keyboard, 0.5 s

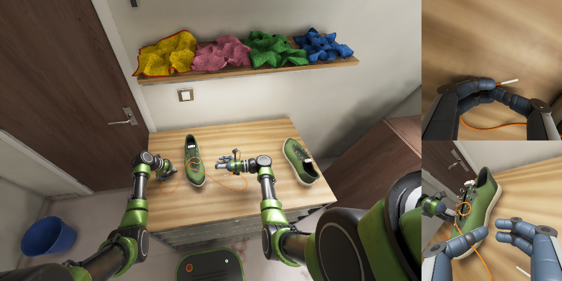R 38 813 468, -71 50 49, 69 41 59, 10, tips 0 -14 130, 12 13 131, -12 13 131. L -239 908 424, -1 100 1, 92 0 40, 0, tips 0 3 127, 12 -3 129, -12 -2 129. Base. Camera 1787, 0 80 60, 100 0 0

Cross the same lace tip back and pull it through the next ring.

R> x1 L> r26 w1 e1 l1
